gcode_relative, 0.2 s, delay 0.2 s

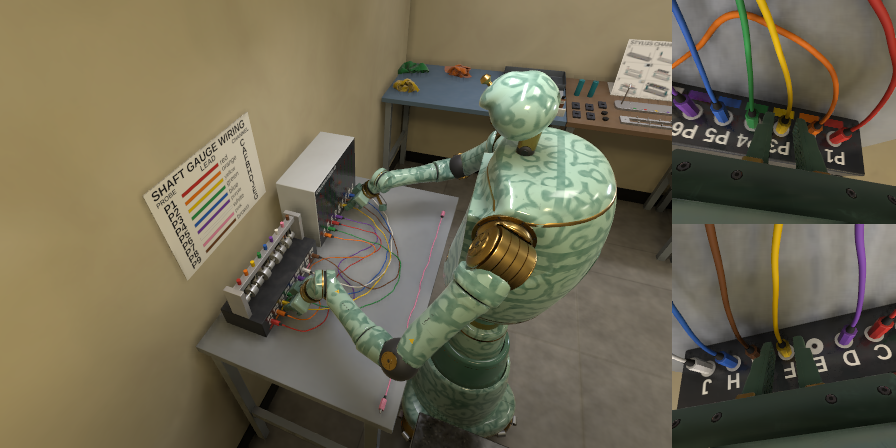R 574 -248 44, 66 2 -75, -1 100 1, 23. L 569 259 44, 64 1 -77, -1 100 1, 23. Base. Camera 120 799 1014, 32 -65 -68, -92 -40 -5

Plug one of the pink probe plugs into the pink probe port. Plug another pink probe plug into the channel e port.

T1 G91 G1 X-4.8 Y-0.5 Z8.7
T2 G91 G1 X-3.7 Y0.2 Z7.5 A0.0 B0.0 C0.0 S22.8
